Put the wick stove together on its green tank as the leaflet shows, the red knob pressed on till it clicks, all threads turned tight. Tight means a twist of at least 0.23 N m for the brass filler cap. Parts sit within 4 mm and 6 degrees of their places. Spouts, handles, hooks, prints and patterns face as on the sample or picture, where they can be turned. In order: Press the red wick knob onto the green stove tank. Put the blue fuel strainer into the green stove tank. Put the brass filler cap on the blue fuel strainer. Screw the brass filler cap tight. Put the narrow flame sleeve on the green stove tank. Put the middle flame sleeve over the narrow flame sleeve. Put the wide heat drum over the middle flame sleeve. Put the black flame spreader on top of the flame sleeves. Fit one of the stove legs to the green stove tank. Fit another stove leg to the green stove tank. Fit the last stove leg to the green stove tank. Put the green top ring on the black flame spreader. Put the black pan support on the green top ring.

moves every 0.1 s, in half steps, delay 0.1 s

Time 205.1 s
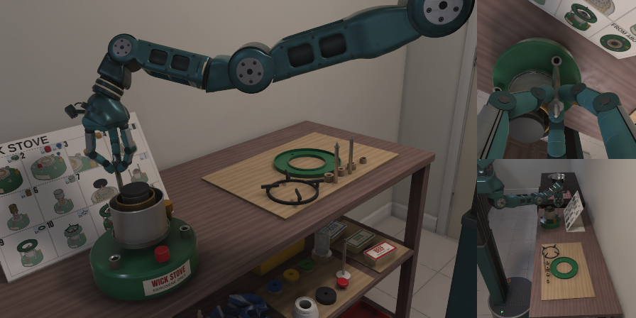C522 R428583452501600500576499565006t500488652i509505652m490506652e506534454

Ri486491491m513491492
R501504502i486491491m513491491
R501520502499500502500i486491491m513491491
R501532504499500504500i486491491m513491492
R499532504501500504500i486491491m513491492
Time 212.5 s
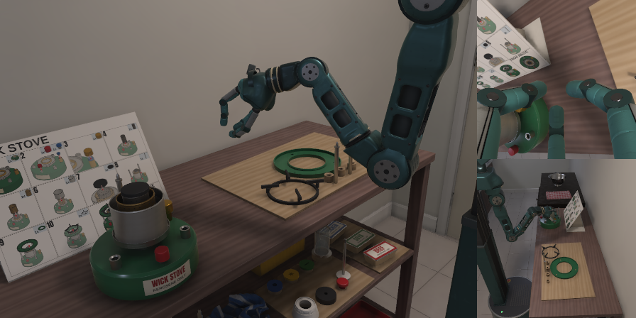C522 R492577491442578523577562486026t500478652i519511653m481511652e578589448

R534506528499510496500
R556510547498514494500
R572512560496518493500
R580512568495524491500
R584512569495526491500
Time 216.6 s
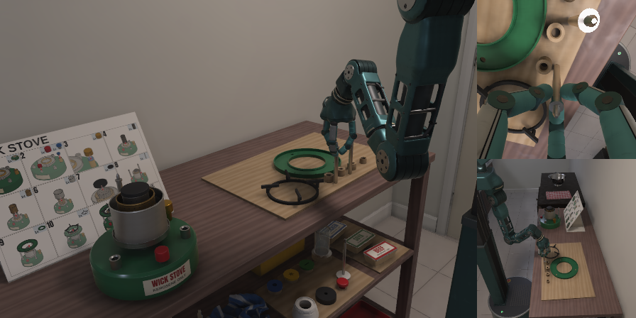C522 R566609522500600500554500416011t500487653i511507653m487507653e585588453

Rt500502499i496498498m503498498
Rt500506496i490495494m509495494
Rt500510494i485492490m514492491
R500490500t500512493i484491489m515491490
R500470500t500511494i485491490m515492491
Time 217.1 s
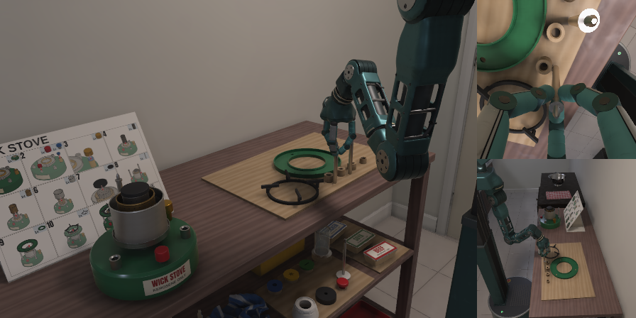C522 R566609522500600500554500416007t500489652i509505653m489506652e585588453

R496456499501494502500
R488454495503486503500
R479464491505476505500
R472476487506468509500
R469486483507466511500
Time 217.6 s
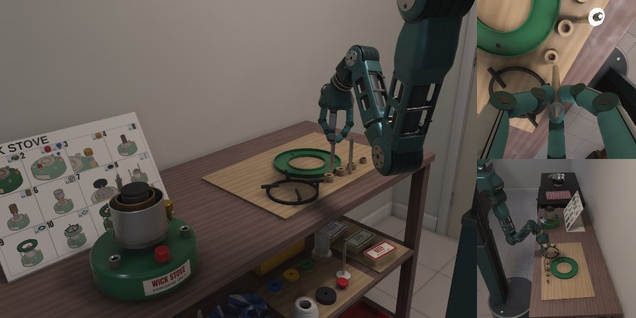C522 R562599520497600503564504423006t500489652i509505652m489506652e584587458

R469492483508466508500
R469496485510466508500
R469496485510466508500
R469498485510466508500
R469498485510464508500
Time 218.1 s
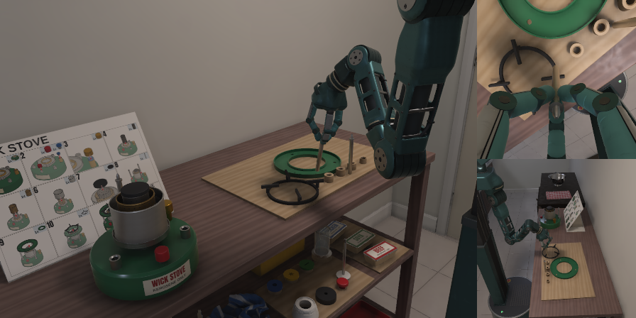C522 R554597517488599509584515448006t500489652i509505652m489506652e585588455

R469500485512464507500
R469500485512466507500
R469500485512466507500
R469500485514466507500
R469500485516466506500
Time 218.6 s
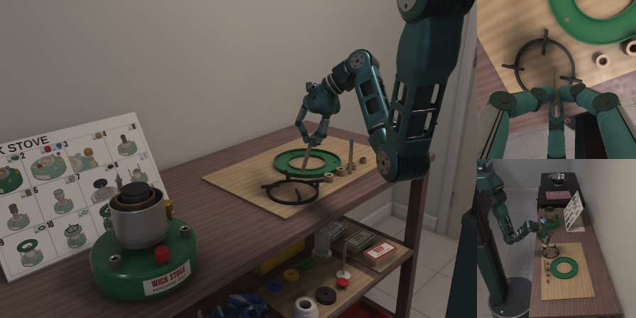C522 R545597513478596515595525480006t500489652i509505652m489506652e585589452

R469500485516468504500
R469502483516468504500
R469502483516466504500
R470502481515466502500
R470500479515468502500
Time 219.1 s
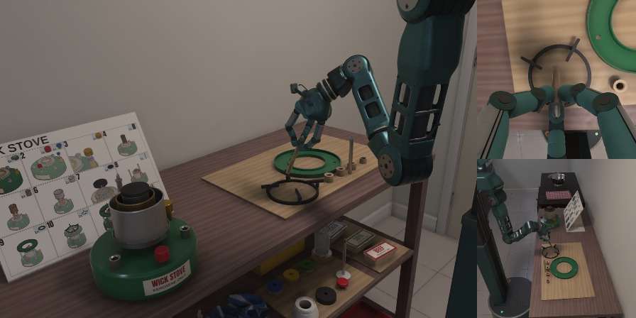C522 R536597509469593521595529514006t500489652i509505652m489506652e585589449

R469500477517468502500
R470500473517466502500
R469500471515466502500
R471498468515466502500
R470498465515466500500
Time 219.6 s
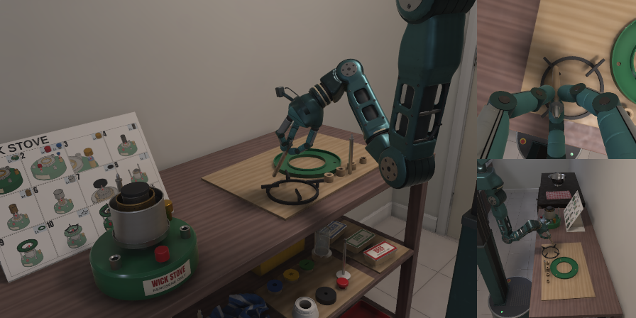C522 R528597502461589524585525546006t500489652i509505652m489506652e585589447

R469498461516466500500
R470498458515466500500
R471498454514466498500
R472496449514466498500
R471494446512466499500
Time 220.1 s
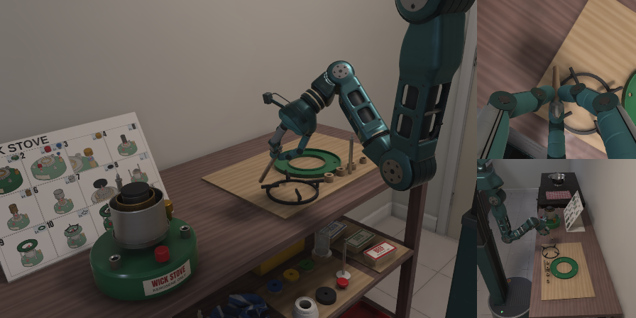C522 R519596491454586523566516573006t500489652i509505652m489506652e585589445

R471494439510464499500
R472494433508464500500
R474492424508464500500
R474492418506464500500
R476490411504462501500
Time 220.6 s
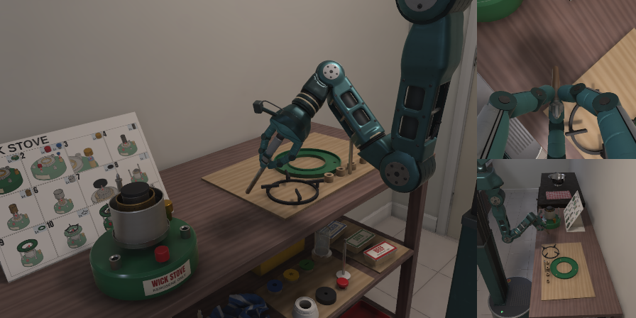C522 R512595473448584516539507592006t500489652i509505652m489506652e585589444

R477488405500462500500
R476488401498464501500
R473488399498466501500
R469486399496470499500
R461484401496472499500
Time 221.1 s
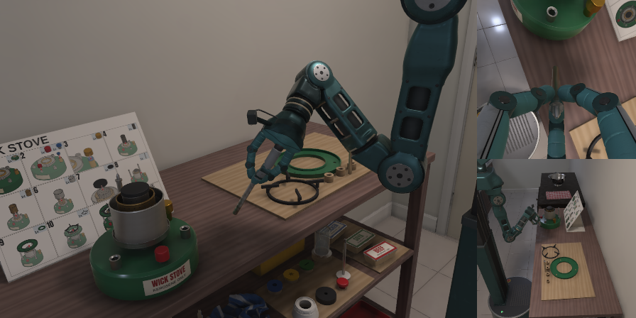C522 R505592446446584499507506600006t500489652i509505652m489506652e582589444

R453484407495476497500
R441482412492480494500
R431482421491488490500
R419480430492496486500i485492491m514490491
R408480444493504481500m514490491
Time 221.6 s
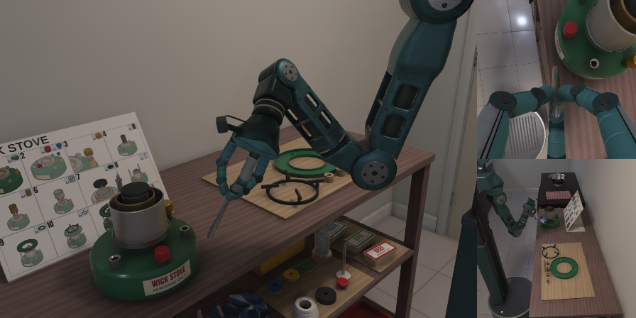C522 R490588422453587486491511599006t500489652i509505652m489506652e565586444

R401478456494512477500m514490491
R400480473495520474500i485492491m514490491
R403482486497524474500i485492491m514490491
R408482496500526475500i485492491m514490491
R411484501502528475500i485492491m514490491
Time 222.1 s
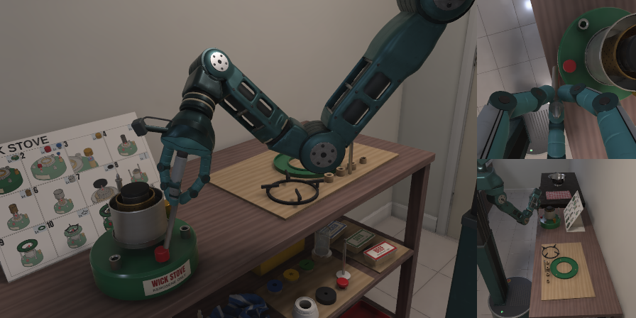C522 R465583413472595488508515599006t500489652i509505652m489506652e537573440

R411486501502530477500i485492491m514490491
R411488501504530476500i485492491m514490491
R414492502505528478500i485492491m514490491
R420494503506528482500i485492491m514490491
R431498504506524484500i485492491m514490491
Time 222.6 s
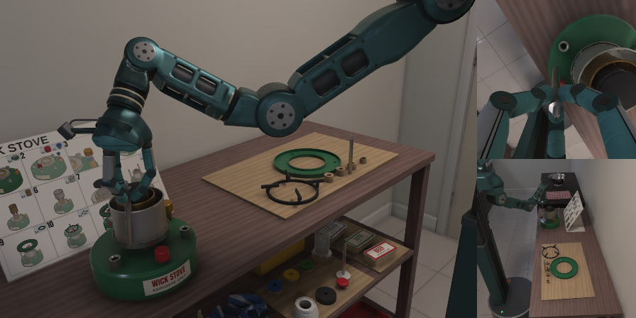C522 R441580413494600497537505593006t500489652i509505652m489506652e513546436

R447504504505518488500i485492491m514490491
R466508505502512493500i485492491m514490491
Ri485492491m514490491
R495502505i485492491m514490491
R499500504501502502500i485492491m514490491
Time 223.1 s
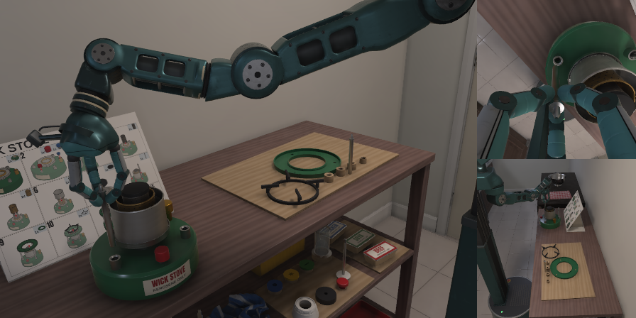C522 R434582413501600499546500589006t500489652i509505652m489506652e507532435

Ri485492491m514490491
Ri485492491m514490491
R500508500502500501500i485492491m514490491
R498524501504500501500i485492491m514490491
R497534503504500501500i485492491m514490491
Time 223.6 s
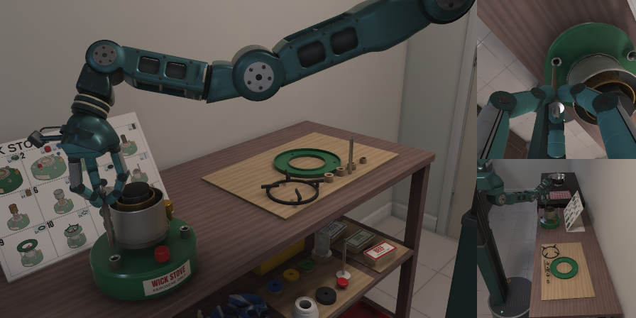C522 R433583413500600501546500589006t500489652i509505652m489506652e507533435

R497534503i485492491m514490491
R500528500i485492491m514490491
R500522500i485492491m514490491
R500518500i485492491m514490491
R500516500t499510495i485492491m514490491
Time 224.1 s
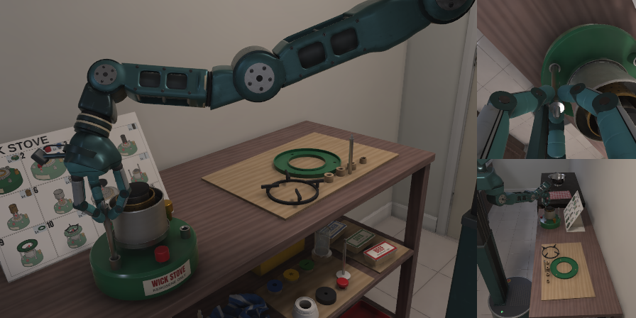C522 R433591414500600502546498589006t500489652i509505652m489506652e507534434

R500516500t499510495i485492491m514490491
R500516500t499510495i485492491m514490491
R500514500t499510495i485492491m514490491
Rt499510495i485492491m514490491
Rt499510495i485492491m514490491
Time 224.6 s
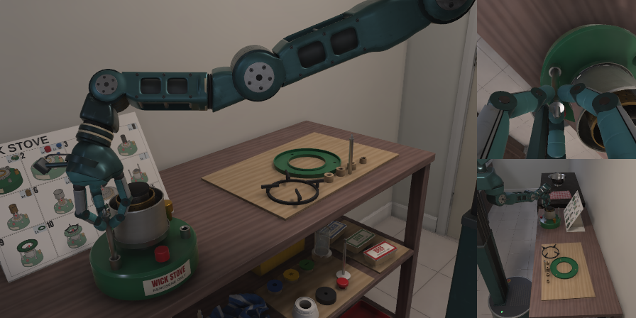C522 R433595414499600502546499589006t500489652i509505652m489506652e507533434

Rt499510495i485492491m514490491
Rt499510495i485492491m513490491
Rt500506497i491495495m508494495
Rt500501499i498499499m502499499
Rt500499500i501500500m499500500
Rt500499500i501501500m499501500
Rt500498500i502501500m498501500
Rt500497500i502501500m498501500
Rt500492500i508505500m494504500
hold
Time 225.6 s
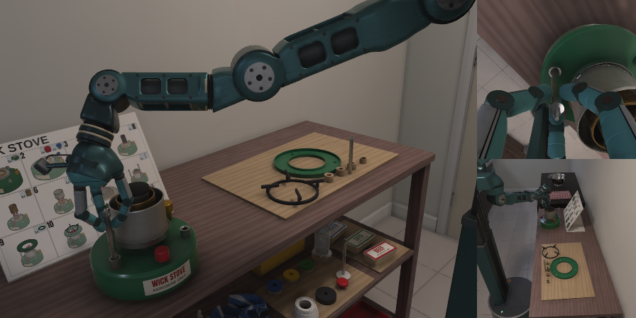C522 R433595414499600502546498589012t500486652i512507653m486508652e507533434

Rm496502500
hold
hold
hold
R500490500
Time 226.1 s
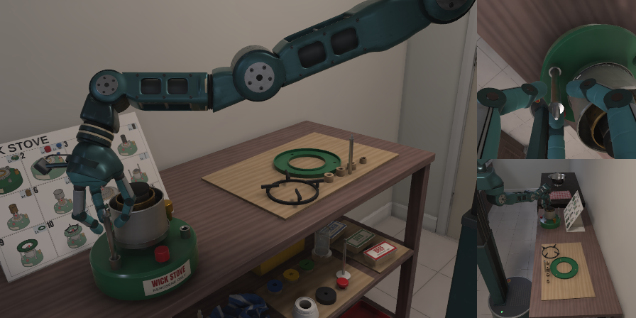C522 R433595414499600502546499589026t500479652i519511653m482511652e507533434

R501472502
R502452506501502502500
R506438515501504504500
R510434530500510508500
R516442552502518516500
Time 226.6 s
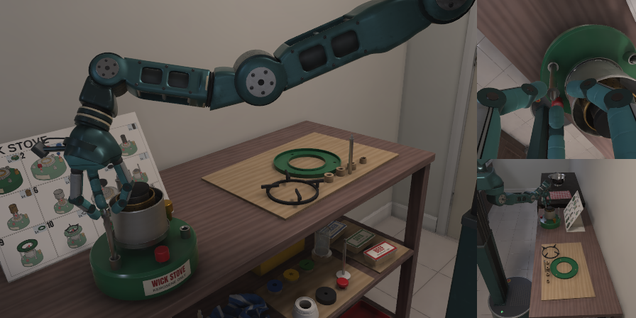C522 R433584416497600502548499588026t500479652i519511653m482511652e509539436

R522458569501524520500
R524476576500528523500
R524490581500528525500
R524500583500528525500
R526506582498528525500
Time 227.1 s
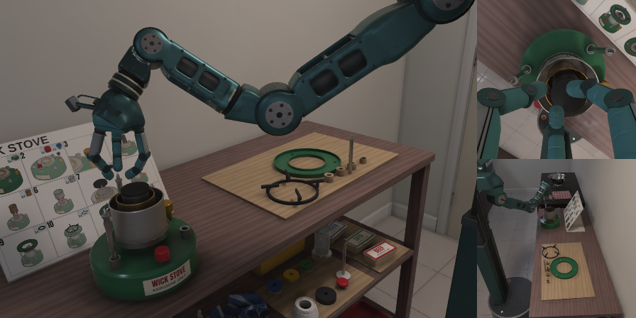C522 R438576433479598505564510576026t500479652i519511653m482511652e518555442

R526510582497528526500
R526514582495526526500
R528514584495526526500
R535516584494528524500
R543514586492530525500
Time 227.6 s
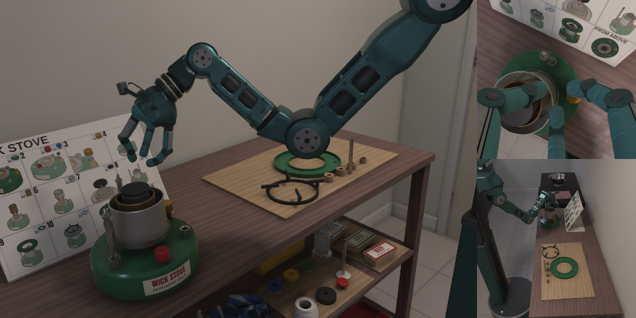C522 R445579455458590509577530557026t500479652i519511653m482511652e535571451

R552514588492530523500
R560512587493530520500
R566510584493528519500
R574508582493528514500
R580506576494528510500
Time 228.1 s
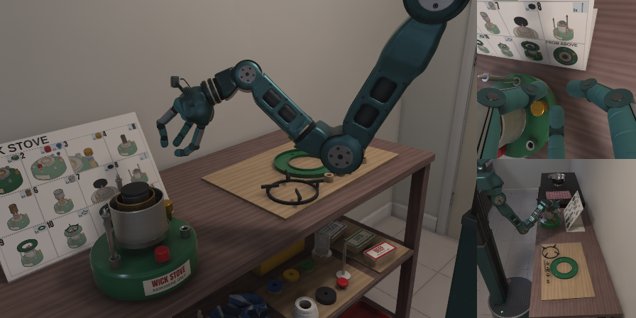C522 R459582478444581516581549532026t500479652i519511653m482511652e555582454

R584504569496528507500
R589502563497526505500
R592500558499524502500
R595498555498524499500
R596498551497524497500
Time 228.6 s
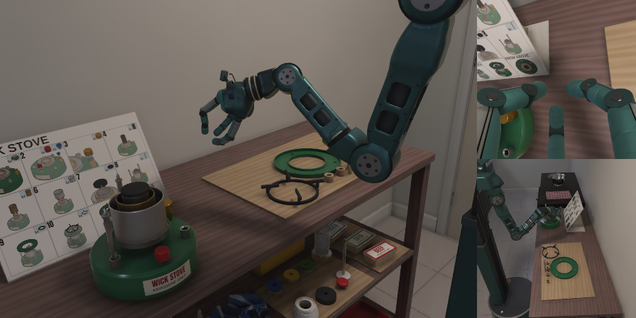C522 R482582497443578527582556510026t500479652i519511653m482511652e572587452

R598498549497524497500
R598500549495524495500
R600500548492526494500
R599502546488526495500
R599502546486526493500
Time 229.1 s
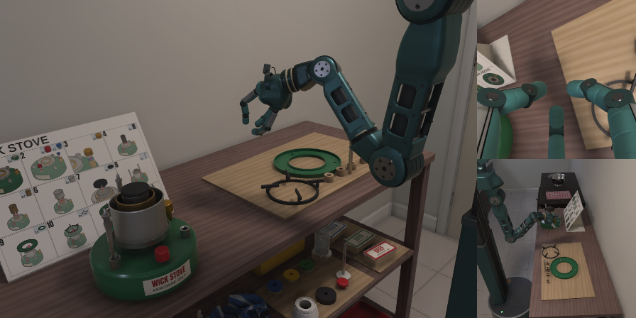C522 R509582510452581534583554489026t500479652i519511653m482511652e581589449

R599504546483528492500
R599506544481528491500
R598508542478528489500
R596508541478528487500
R590508536476528486500
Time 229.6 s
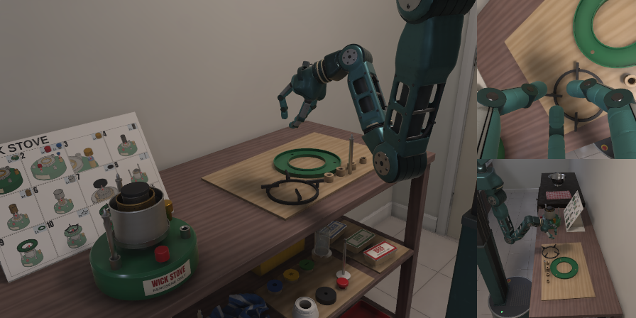C522 R536583521465589531580545460026t500479652i519511653m482511652e583588453

R583510534476528486500
R581510532476528486500
R578512529477526485500
R578512529477528483500
R578514529479528483500
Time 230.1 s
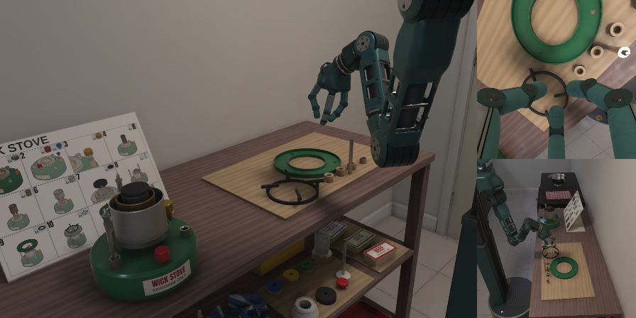C522 R559586530482597517570524433026t500479652i519511653m482511652e585585466

R576518529481526482500
R567520526483522484500
R548522518488518487500
R530520511494512491500
R512510505
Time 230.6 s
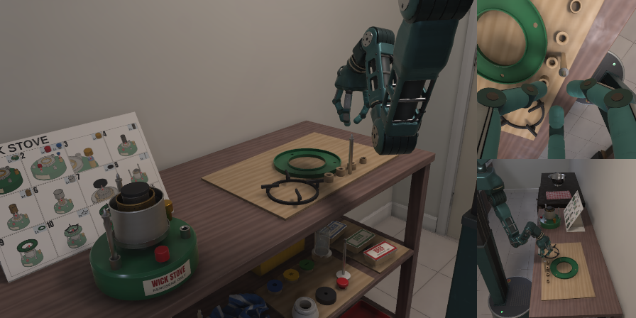C522 R578591536498600502556503417026t500479652i519511653m482511652e588582475

R502502501
hold
R500500500500500500500
R500506500
R500524500498500499500
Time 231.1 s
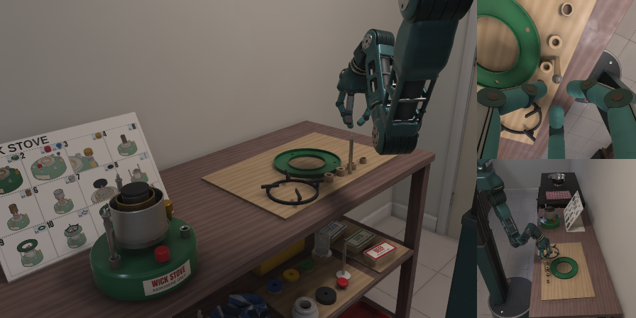C522 R580593536500600501554501416026t500479652i519511653m482511652e588582475

R500542500496500499500
R499554498
R499558498
R499552498
R500538500
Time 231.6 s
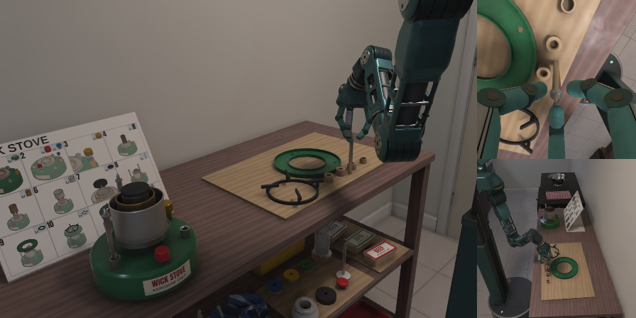C522 R580605536500600499554499416026t500479652i519511653m482511652e588585469

R500518500
hold
R500500500
hold
Rt500504500i495497499m503498500
Rm504498500
Rt500504500
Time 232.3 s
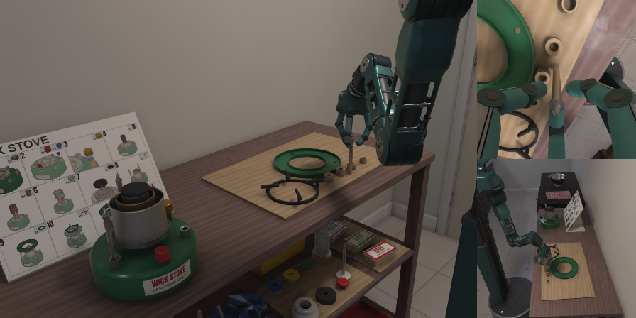C522 R580609536500600499554499416025t500479652i519511653m482510652e588586466

Rt500504500i496498500m504498500
Rt500504500i497498500m504498500
Rt500504500i497498500m504498500
Rt500504500i496498500m504498500
Rt500504500i496498500m504498500
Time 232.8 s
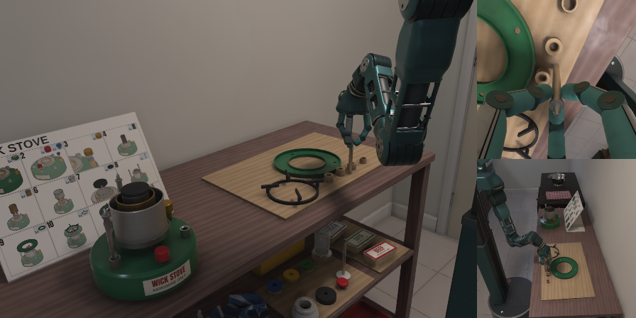C522 R580609536500600499554499416011t500487652i512507652m488507652e588586466

Rt500501500i499500500m501499500
Rt500504497i494496496m507496496
Rt500509495i488493492m512493492
Rt500511494i485492491m515491490
R500492500m514492491
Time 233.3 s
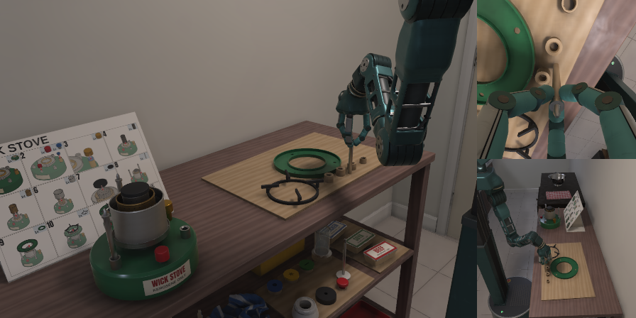C522 R580609536500600499554499416007t500488652i510506652m490506652e588586466

R500474500
R495458497502498501500
R481454491505490505500i487492492
R466462482511482510500
R454474475518476512500
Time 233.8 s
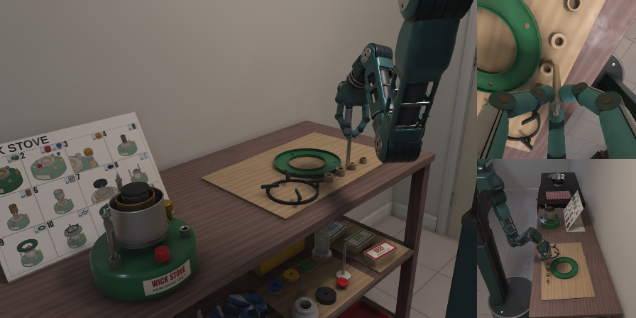C522 R577600535498600502558503418007t500488652i510506652m490506652e588585468

R448484468520474513500
R446490469522472513500
R447492471522472511500
R447494471522472511500
R449496470523474510500
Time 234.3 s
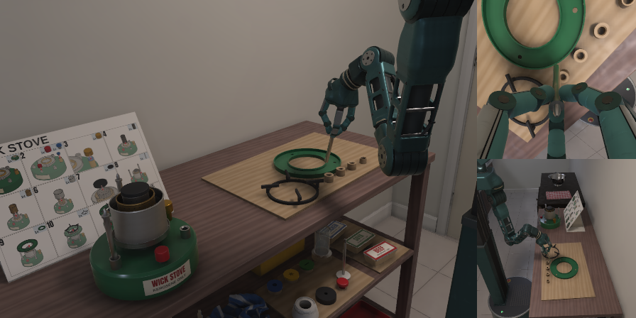C522 R563597528485597519574524438007t500488652i510506652m490506652e587588457

R446496467523474510500
R445496463523472508500
R442496460522470506500
R439496456520470507500
R438494452520470505500
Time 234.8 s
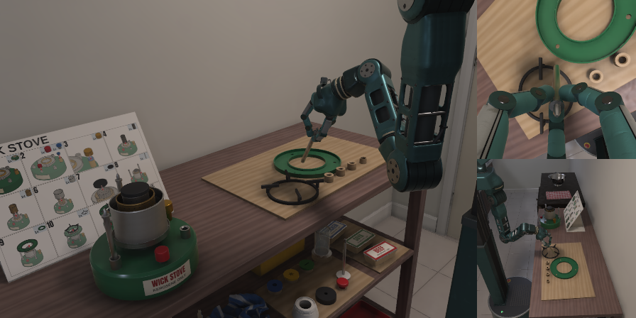C522 R547595519471590533585540466007t500488652i510506652m490506652e587589442

R436494447518468504500
R432494439516466504500
R431494434512466505500
R429494426509464504500
R429492421507464502500
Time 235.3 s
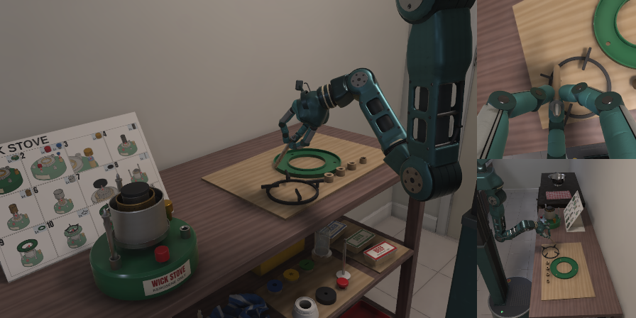C522 R529594503458583535589546498007t500488652i510506652m490506652e591589432

R431492421502464501500
R433492420500464500500
R431492419499464498500
R431490421501464496500
R430488423502464491500
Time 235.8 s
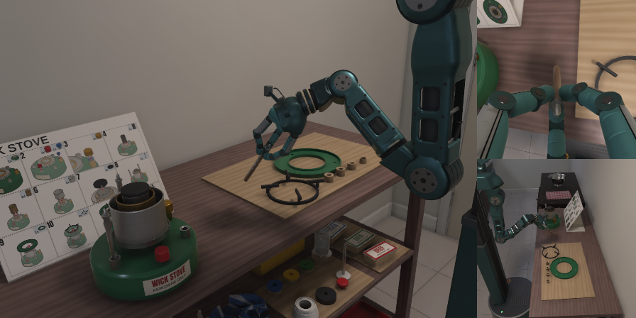C522 R510592481449583522585544529007t500488652i510506652m490506652e594589434

R430484425503464489500
R432482429502466485500
R434482437504468482500
R437482442503470481500
R442480447503470479500
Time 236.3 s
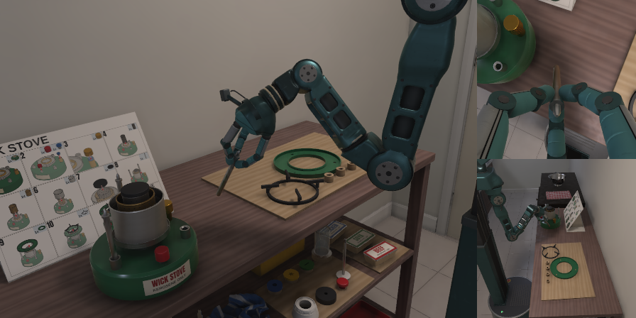C522 R492588462456589510577532556007t500488652i510506652m490506652e577588446

R445478450502472475500
R447478456503472474500
R447480458502474475500
R450482460502474475500
R450482460499474473500i487491491m513492492
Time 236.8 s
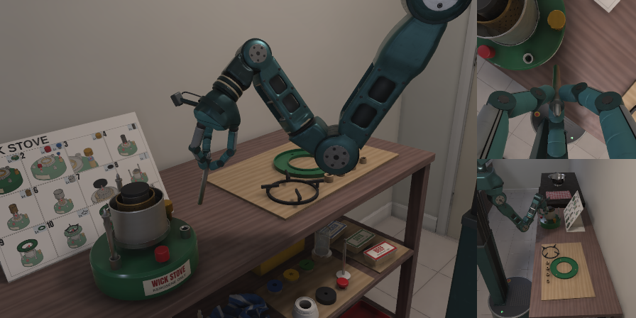C522 R478583450476597504566513574007t500488652i510506652m490506652e549580451

R450482460498474476500
R452486461498476476500
R458494466499478480500i487491492m513492492
R471502475498482484500
R481506484497490490500i487491492m513492492
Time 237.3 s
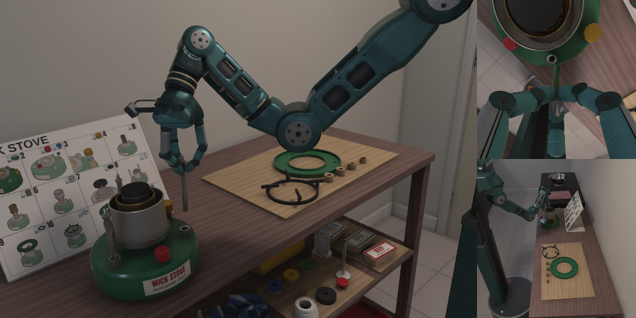C522 R466580440498600500549501587006t500488652i510506651m490506652e528565449

R492504494i487491492m513492492
Ri487491492m513492492
R502500501499500502500i487491492m513492492
Ri487491492m513492492
R500500500i487491492
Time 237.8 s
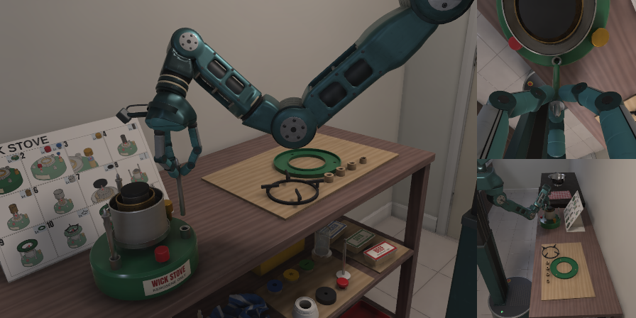C522 R465581438500600499546501589007t500488652i510506652m490506652e526563449

R499506498i487491492
R499524498504500499500i487491492
R499538498i487491492
R499538498i487491492
R500532500i487491492
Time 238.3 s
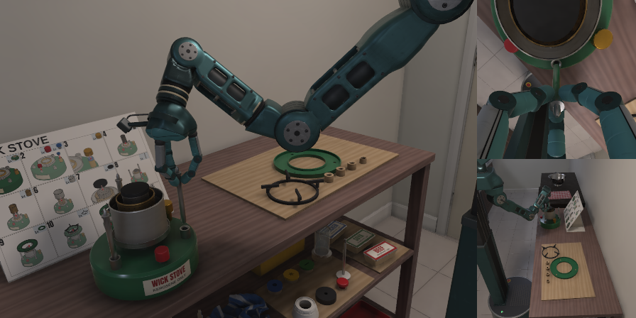C522 R465587438501600500546499589007t500488652i510506652m490506652e527564448

R500524500i487491492
R502520499i487491492
R502516499i487491492
R500516500i487491492
R500516500i487491492
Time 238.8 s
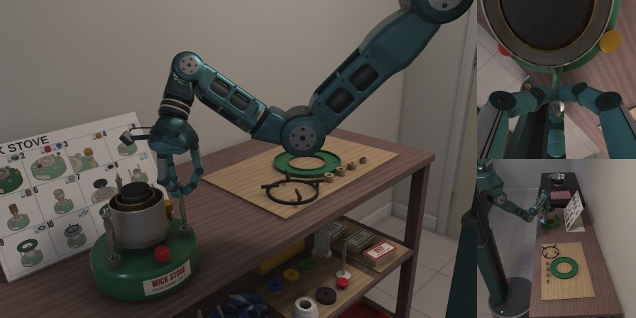C522 R465592438500600500546500589007t500488652i510506652m490506652e530567447

R501514502i487491492m512492493
R501508502i487491492
Ri487491492
Ri487491492
Ri487491492m512492492
Rt500506497i492494495m508495496
